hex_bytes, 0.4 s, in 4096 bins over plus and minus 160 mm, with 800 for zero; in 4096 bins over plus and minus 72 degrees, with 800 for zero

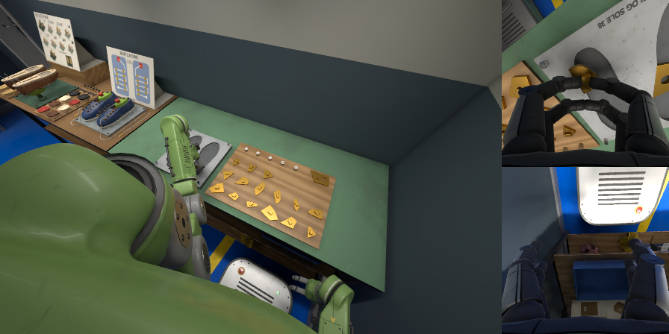R 240 848 -18, 0 100 0, -89 0 46, 126, tips 18 -74 147, 18 74 147, -18 74 147, -18 -74 147. L -257 660 470, 6 100 1, -55 3 84, 7, tips 18 11 130, 18 -11 130, -18 -5 129, -18 5 129. Base. Head 27 54. Camera 1534, 0 81 58, 100 0 0

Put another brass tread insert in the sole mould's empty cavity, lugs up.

8008057FF8008008000008008008008008008008008008008008008008AF8AA8C38037FF799FFF800800800800800800800800800800800800800800800800800
